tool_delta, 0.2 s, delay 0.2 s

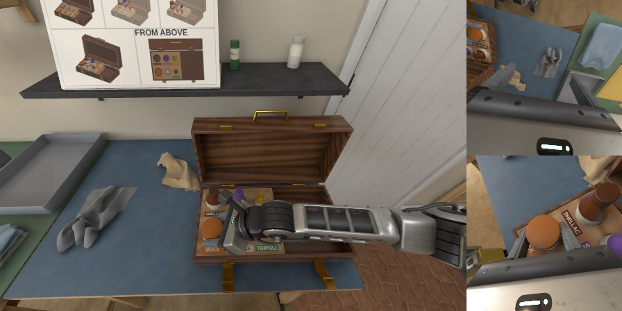R -56 486 200, -68 71 18, 26 0 96, 57. L -385 178 170, 0 100 0, -100 0 -2, 110. Base. Head 0 45. Camera 560, 0 71 71, 100 0 0

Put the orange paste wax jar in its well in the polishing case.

R497500503500500500495 L500500500 B500500500 E500499
